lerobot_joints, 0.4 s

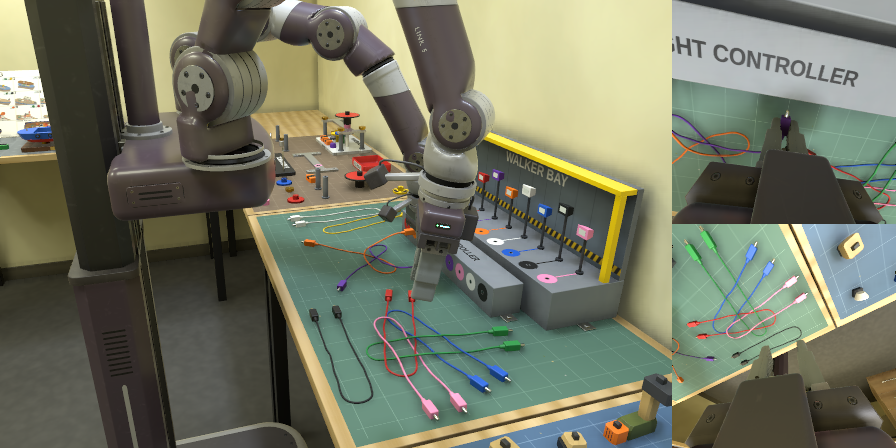R joints 43 23 30 105 0 31 -20, 288 -401 184, -12 11 -99, -39 -92 -5, 36. L joints -37 58 30 61 -8 27 44, 452 -93 44, 10 0 -100, -1 -100 0, 12. Torso joints 785. Base. Camera -2 -980 531, 26 89 -38, 96 -28 -1
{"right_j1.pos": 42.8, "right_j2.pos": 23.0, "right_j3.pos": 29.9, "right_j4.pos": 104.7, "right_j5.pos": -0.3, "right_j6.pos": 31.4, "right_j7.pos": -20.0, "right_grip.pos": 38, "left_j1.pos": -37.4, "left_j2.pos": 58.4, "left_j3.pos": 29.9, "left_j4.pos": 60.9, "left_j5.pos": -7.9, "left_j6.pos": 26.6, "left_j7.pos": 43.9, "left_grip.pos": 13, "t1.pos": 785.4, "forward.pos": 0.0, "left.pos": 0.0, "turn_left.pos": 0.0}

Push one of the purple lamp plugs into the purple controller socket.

{"right_j1.pos": 42.8, "right_j2.pos": 23.0, "right_j3.pos": 29.9, "right_j4.pos": 104.7, "right_j5.pos": -0.3, "right_j6.pos": 31.4, "right_j7.pos": -19.9, "right_grip.pos": 38, "left_j1.pos": -36.5, "left_j2.pos": 61.5, "left_j3.pos": 27.4, "left_j4.pos": 57.4, "left_j5.pos": -7.2, "left_j6.pos": 29.5, "left_j7.pos": 42.7, "left_grip.pos": 0, "t1.pos": 785.4, "forward.pos": 0.0, "left.pos": 0.0, "turn_left.pos": 0.0}
